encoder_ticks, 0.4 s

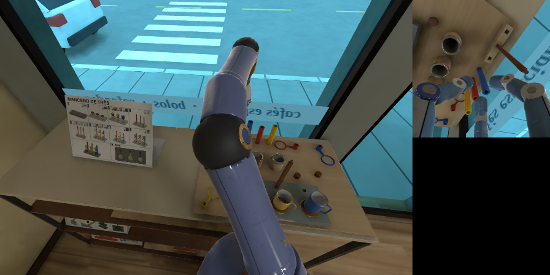R joints -54 39 -71 75 38 79 -12, 589 113 272, 20 -2 -98, 98 0 20, 27, tips 0 -21 147, 19 10 146, -19 11 147. Torso joints 572. Base. Camera 20 161 698, 69 9 -72, 12 -99 0
1430,2494,1238,2897,2482,2946,1914,27,0,-21,147,19,10,146,-19,11,147,572,0,0,2048

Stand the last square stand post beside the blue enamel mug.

1644,2651,1333,2527,2577,3070,2026,27,0,-21,147,19,10,146,-19,11,147,573,0,0,2048
